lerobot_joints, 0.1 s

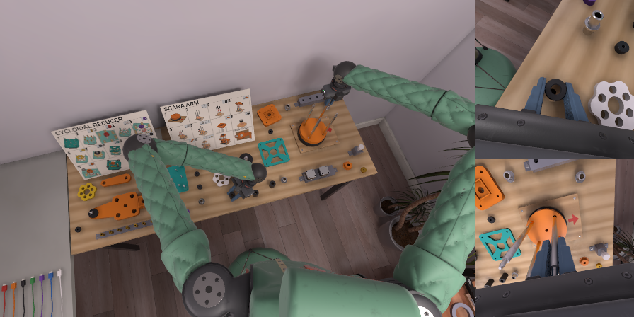R joints 104 32 -121 87 104 -67 29, 883 -181 253, 0 0 -100, 33 -94 0, 12. L joints 77 39 -121 118 -99 96 31, 461 235 26, -37 53 -77, 82 57 0, 29. Torso joints 788. Base. Camera 170 178 1329, 35 3 -94, 8 -100 0
{"right_j1.pos": 103.9, "right_j2.pos": 32.2, "right_j3.pos": -121.4, "right_j4.pos": 86.7, "right_j5.pos": 103.6, "right_j6.pos": -67.2, "right_j7.pos": 29.1, "right_grip.pos": 11, "left_j1.pos": 77.1, "left_j2.pos": 39.0, "left_j3.pos": -121.2, "left_j4.pos": 118.3, "left_j5.pos": -99.2, "left_j6.pos": 96.0, "left_j7.pos": 30.7, "left_grip.pos": 26, "t1.pos": 788.4, "forward.pos": 0.0, "left.pos": 0.0, "turn_left.pos": 0.0}

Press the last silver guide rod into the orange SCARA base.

{"right_j1.pos": 103.6, "right_j2.pos": 32.2, "right_j3.pos": -121.3, "right_j4.pos": 86.6, "right_j5.pos": 103.3, "right_j6.pos": -67.0, "right_j7.pos": 29.1, "right_grip.pos": 0, "left_j1.pos": 77.1, "left_j2.pos": 39.0, "left_j3.pos": -121.2, "left_j4.pos": 118.3, "left_j5.pos": -99.2, "left_j6.pos": 96.0, "left_j7.pos": 30.7, "left_grip.pos": 17, "t1.pos": 788.5, "forward.pos": 0.0, "left.pos": 0.1, "turn_left.pos": 0.0}
